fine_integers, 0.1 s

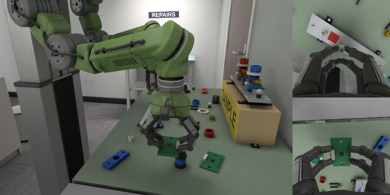R 420 -288 82, 1 0 -100, -100 1 -1, 38, tips 18 -29 132, 18 24 129, -18 29 131, -18 -29 131. L 302 139 98, 1 0 -100, 50 -87 1, 10, tips 18 14 146, 18 -12 146, -18 -5 143, -18 6 143. Base. Camera 463 -732 366, -21 92 -33, 98 22 -2
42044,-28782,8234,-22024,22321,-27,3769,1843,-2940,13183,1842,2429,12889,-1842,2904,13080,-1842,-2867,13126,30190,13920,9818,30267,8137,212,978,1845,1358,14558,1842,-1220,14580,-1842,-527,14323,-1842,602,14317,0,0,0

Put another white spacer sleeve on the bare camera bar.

42073,-28763,8230,-22026,22323,-37,3684,1843,-2889,13197,1842,2450,12903,-1842,2371,12894,-1842,-2446,12984,30253,13995,9682,30211,8123,32,0,1843,208,14077,1842,573,13777,-1842,543,13821,-1842,-385,13872,-5,-5,1
